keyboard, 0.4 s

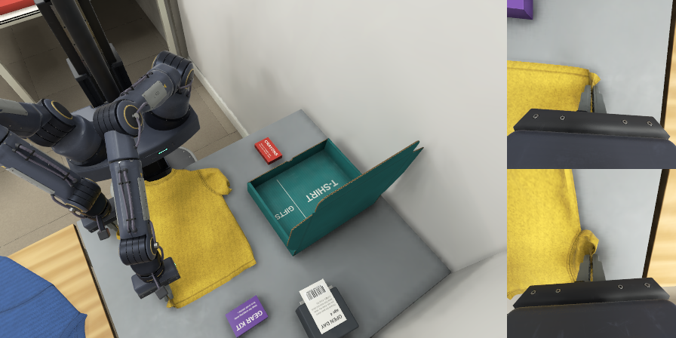R -421 952 358, 3 100 1, -85 3 -53, 4. L -239 962 156, 14 94 -31, -87 -3 -49, 3. Base. Camera 985, 0 86 51, 100 0 0

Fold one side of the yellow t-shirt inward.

R> d15 r27 w9 i1 l3 x2 L> d7 r11 w5 k2 e1 j2 x1
